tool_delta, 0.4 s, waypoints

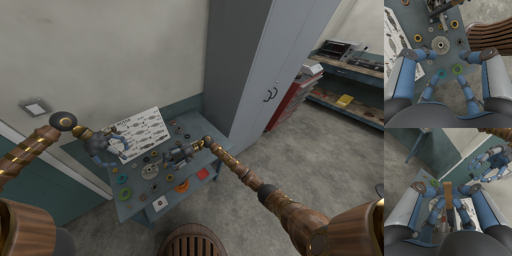R -152 692 382, -89 16 -42, -43 -3 90, 25, tips 0 -23 176, 22 2 175, 6 21 175, -20 -1 175. L -397 612 377, 42 91 0, 80 -37 -47, 79, tips 0 49 179, 50 0 179, 0 -50 179, -49 0 179. Base. Head 0 46. Camera 895, 0 72 69, 100 0 0

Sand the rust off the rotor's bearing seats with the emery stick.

R545516502505494535485t503509495i485486491m483486492r511513493 L499501499500500500501t500500500i500500500m500500500r500500500 B500500500 E499501
